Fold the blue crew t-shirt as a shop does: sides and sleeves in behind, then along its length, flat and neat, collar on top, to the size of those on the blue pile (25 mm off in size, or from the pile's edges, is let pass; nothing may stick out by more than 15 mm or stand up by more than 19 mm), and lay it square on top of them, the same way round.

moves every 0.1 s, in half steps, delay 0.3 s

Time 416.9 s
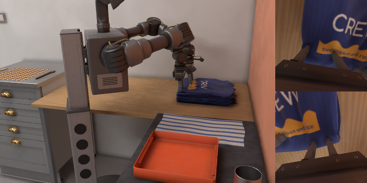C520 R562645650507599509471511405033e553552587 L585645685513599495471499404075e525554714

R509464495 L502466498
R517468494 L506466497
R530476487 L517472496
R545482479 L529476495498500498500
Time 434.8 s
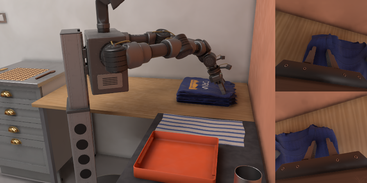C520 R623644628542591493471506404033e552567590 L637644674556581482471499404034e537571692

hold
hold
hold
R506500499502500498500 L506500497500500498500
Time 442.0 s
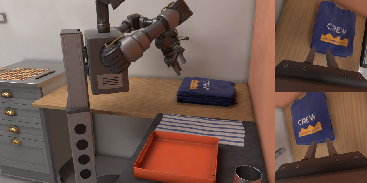C520 R558614640546587519472534410033e547524579 L574614696540588474471485405034e493548742

R481500504502500502500 L481500506
R490500501
L498500500
hold
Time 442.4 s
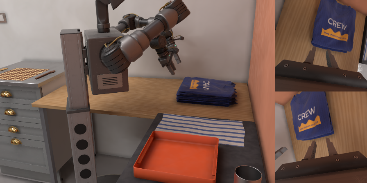C520 R550614642545586522473537411033e545524581 L567614698540588474472484405034e486547746

hold
R504504502500498504500 L502502498504502502505
R508508503497498508500 L505506495505502507511
R514514504497498512500 L509512491507502511500
R518516504494496513500 L512518487508502513514
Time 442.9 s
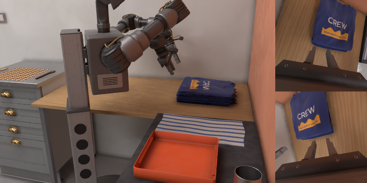C520 R549614642545587523473537411033e545523582 L566614698540588473472484405034e485547746

R521522507494494517500 L514522486510502515500
R523526511492494519500 L516526484512502518505
R523530509491496521500 L516530484514502518500
R521530509492496519500 L516532484514502516506
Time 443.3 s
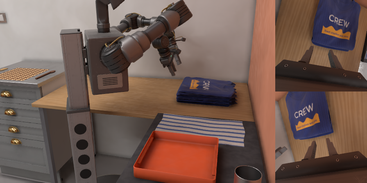C520 R552617643536591521472532409033e549528579 L568617696532592478471487405051e494545741

R519532508494496519500 L514534486512502516500
R517534508494496517500 L512534487510502513505
R519534506494498515500 L511536489510500513500
R517536508494498515500 L511536489510500513505
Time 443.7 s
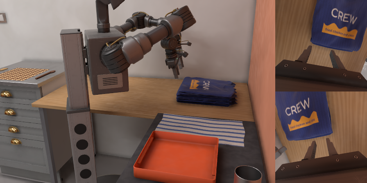C520 R556622645524596516471523407033e552533578 L571622694521597485471492405062e504544734

R515538506494498513500 L511536489509500511500
R512538503495498511500 L509538491507500509500
R508536503497500508500 L505538495505500507500
R504536502500500504500 L502536496
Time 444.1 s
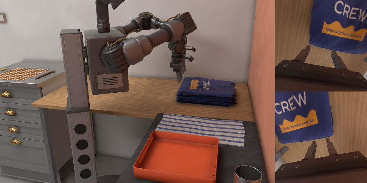C520 R561631647510599511471514405033e554542581 L574631691510599493471496404072e516546723

R500536502 L500534498
R498534500 L498534500
R496528500e499514508 L498528502
R496522502 L496524502
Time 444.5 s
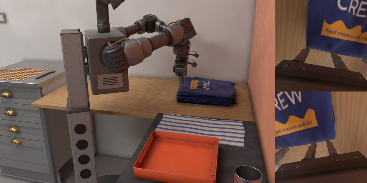C520 R562638647505599510471511405033e554547583 L575638690506600496471498404072e519549720

R496516502 L496516502
R496514500 L496512502
L498508500
L498504500
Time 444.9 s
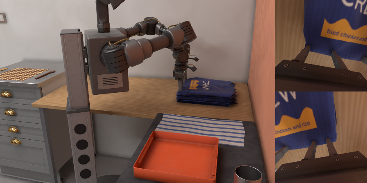C520 R562644648505599510471511405033e554550584 L574644690506600496471498404072e520553721

R500500500 L500496500
R500494500 L500488500500500502500
R500486500 L500478500
R500478498 L500470500
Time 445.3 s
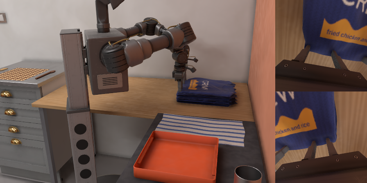C520 R561645648505599510471511405033e554551584 L574645690507600496471499404072e520554721

R500472498 L500466498e496474498
R500470500 L502468496e499474494
R502472500 L517476494500500498500
R508474499 L531482492498500496500
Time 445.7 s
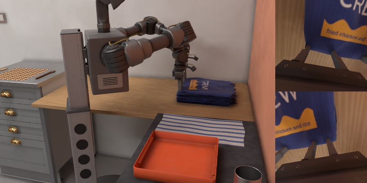C520 R561642648505599510471511405033e554549584 L574641690506600496471498404072e519552721

R521478496 L544486487498500496500
R527484493 L546490485498500496500
R519492494 L529496489
R508498497
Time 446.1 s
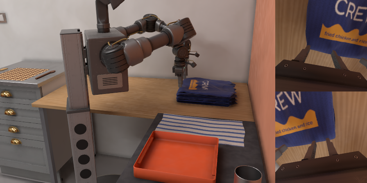C520 R562637648505599510471511405033e554546583 L577636689507600496471498404072e520548719

L500500502
hold
hold
hold
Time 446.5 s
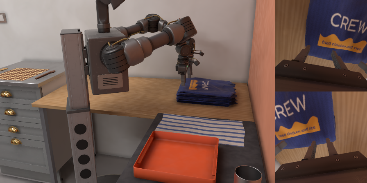C520 R566634647505599510471511405033e554544582 L583635687509599495471498404072e523548715

R515506496 L521502492500500498500
R525512495 L540506487498500496500
R523518495 L546512485498500496500
R515524496 L540516489498500496500
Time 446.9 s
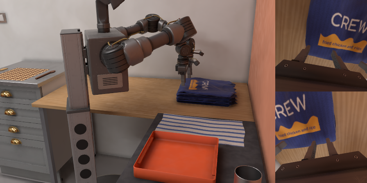C520 R566635647505599510471511405033e554544582 L583635687509599495471498404072e523548715

R506528499 L523524493
R502530500 L506532497
R500528502 L498532498500500498500
R500524500 L498530496
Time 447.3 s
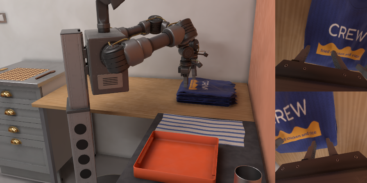C520 R570638646505599510471511405033e555547582 L592637685512599494471498404072e527551709

R498518500 L498524496
R500512498 L498516496
hold
hold
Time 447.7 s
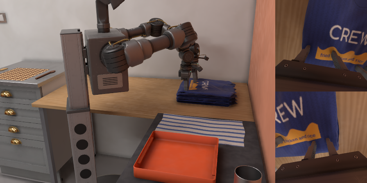C520 R570644646505599510471511405033e555552583 L592643684513599494471498404072e529555708

R500500500 L500500498
R500492500 L500494498
R500484500 L500486498
R500474500 L498478500
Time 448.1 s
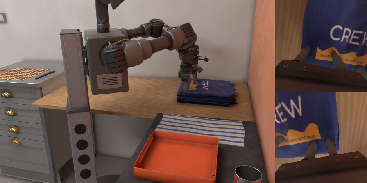C520 R570645646505599510471511405033e555552583 L592645684513599494471499404072e529556708

R500468500 L498470500
R498468500 L500468500
R495472507 L506472499
R492478515 L514476500500500498500
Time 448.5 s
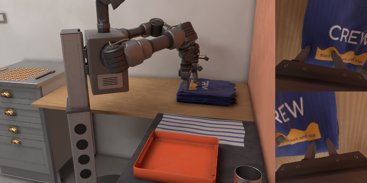C520 R570641646505599510471511405033e555549582 L592641684513599494471498404072e528553709

R489484527 L524482499498500496500
R484490534e476492535 L532488500499500494500
R481498540 L536498500499500494500
R483506538 L536508500499500494500
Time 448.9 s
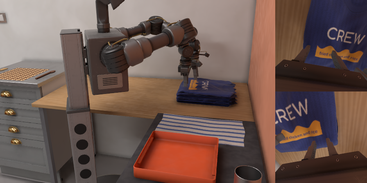C520 R569636647505599510471511405033e554547583 L594636683513599494471498404072e528551708

R484514530 L528516499499500494500
R489520521 L518522498498500496500
R495528511 L508528499
R498534504 L502532498
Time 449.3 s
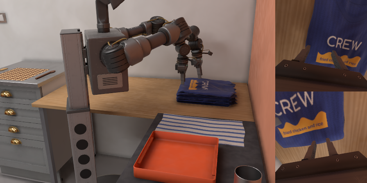C520 R565636656505599510471511405033e548547592 L601636684518598493471498404072e531553703

R498534500 L500530498
R496526500 L498524496
R496520502 L498516496
R496514502 L497512496
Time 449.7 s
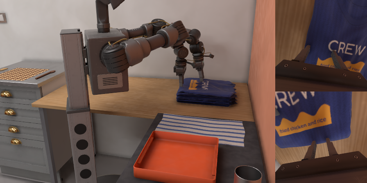C520 R564641658505599510471511405033e547551594 L603641683519598492471498404072e532556703

L498508496
hold
hold
hold
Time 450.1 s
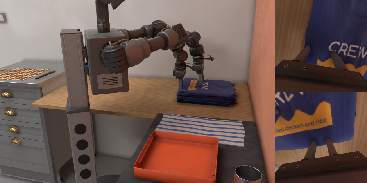C520 R564645658505599510471511405033e547554595 L603645683519598492471498404071e532558703

hold
R500498500 L498498500
R500492498 L498488500498500500500
R500484498 L498476500
R498474498502500498500 L498464500498500498500
R496466498502500496500 L494452501497500496500
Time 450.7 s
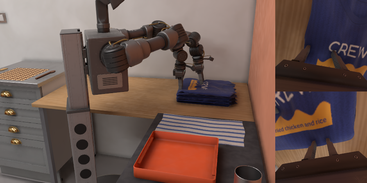C520 R563645658505599510471511405033e547554595 L603644682520598492471498404072e532558703

R497462494503500494500 L490448503495498493500
R497460494503500492500 L483446510493498493500
R495460491503502492500 L474448515493500493500
R491460489503502490500 L462450518493500491500
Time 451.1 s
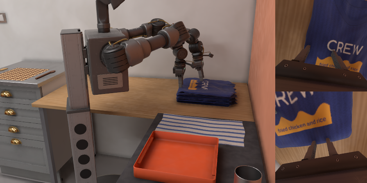C520 R563640658506599511471512405033e548550593 L602638682521597491471497404072e530554706

R486460484505502489500 L453452521491500489500e441474569
R484462480506502487500 L451458522491500491500
R481464476506502487500 L451464522491500493500
R481466474506502487500e501460474 L451472520493500493500
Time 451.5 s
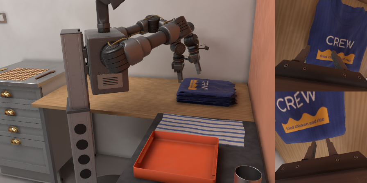C520 R562632656512598513471516406033e549544589 L597627685527595486471494404072e522548717

R479468473506504485500 L451476520493498493500
R477470475506504485500 L449478520493498495500
R477470477506504485500 L447478522493500495500
R479472477506504483500 L445482522493500495500
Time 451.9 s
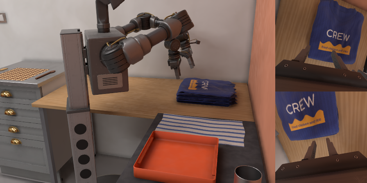C520 R559624651522596517472523407033e551536583 L587619690533592481471491405072e509545730

R479476477506504483500 L447486520495500495500
R478482479506504487500 L453490519494500497500
R482484484505504489500 L462494516
R488488486503504490500 L471498511498500500500
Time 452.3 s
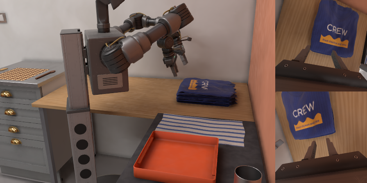C520 R554618646534592521472531409033e549529580 L576615694537590476471487405072e496546740

R491492491501502492500 L479500508498500500500
R495498493 L489500505
hold
R500500498
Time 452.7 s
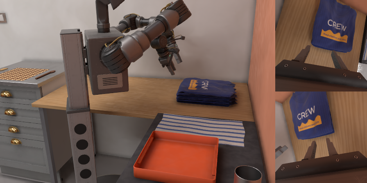C520 R550614642544587523473537411033e546524581 L567613698539588474471485405072e485548746

hold
R500500500500500500508 L498498498500500500504
R498498496 L496496500
R499494490500500500516 L494496501500500500508
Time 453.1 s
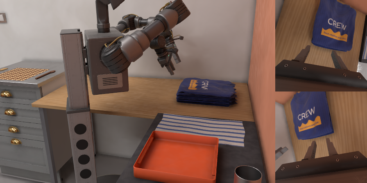C520 R549614642545586523473537411033e545524581 L566613698539588473471484406072e485548746

R500492484 L490494499
R501490478498500502507 L486492498500500500504
R499488472e492470481 L482488498
R498486468498500502508e484458480 L478486497500500500504
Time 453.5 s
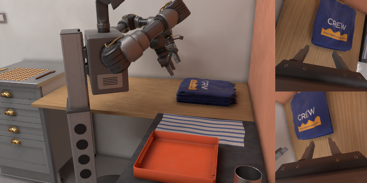C520 R549613641545586523473537411049e546523581 L565613699539588473471484406080e484548746

R500482464496500500500e489464475 L474484497
R501482460496500502507e498476469 L472484497500500500503
R501484458496500502500 L474486497
R501484460498500502508 L476486497500500500504
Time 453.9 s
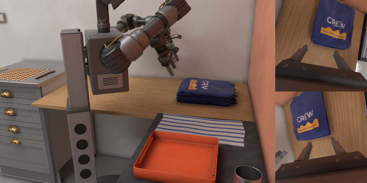C520 R549611636544587522473536411064e544518577 L562611698539588473471484406088e482547748

R501486460496500502500 L474486497e477488505
R501486460496500502508 L472486497500500500504
R501484458496500502500 L472484497
R501486458496500502507 L472486497500500500504
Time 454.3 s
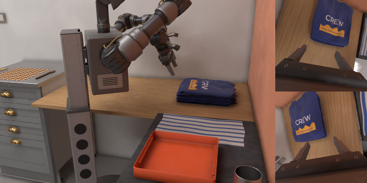C520 R550608627544588520473534410079e545513570 L556607698539588473471484406095e477546749

R501486458 L472486497
R501486458496502502508 L472488497500500500504
R501486458 L472486497
R501488458496500502507 L472488497500500502503
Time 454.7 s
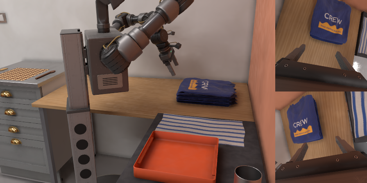C520 R550605619543589517473531409094e546510563 L551604697540588474471485405103e472545750

R501490460 L474488497
R503490462496500500500 L476490497500500500500
R502492468 L478490497
R499494474498500502500 L482492498
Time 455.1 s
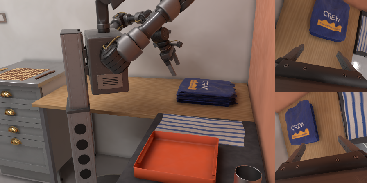C520 R550602610542590515472529408109e546508555 L545602697539588474471484405110e468545751

R500496480498500502500 L488494499
R502496486 L492496497
R501498492
L498500500
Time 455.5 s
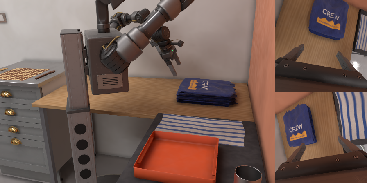C520 R550600603541590513472527408109e546506548 L540600696540588474471484405110e464545752

hold
hold
hold
hold
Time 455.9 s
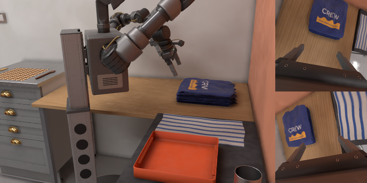C520 R550600601541590513472526408109e546506547 L539599696539588474471484405110e464545752

hold
hold
hold
hold
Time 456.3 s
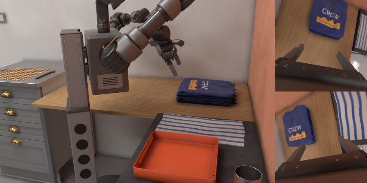C520 R550600601541590513472526408109e546506547 L539599696539588474471484405110e464545752

hold
hold
hold
hold
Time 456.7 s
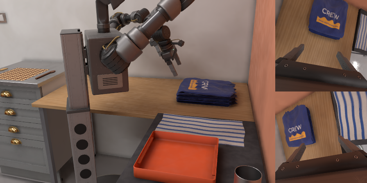C520 R550600601541590513472526408109e546506547 L539599696539588474471484405110e464545752

done
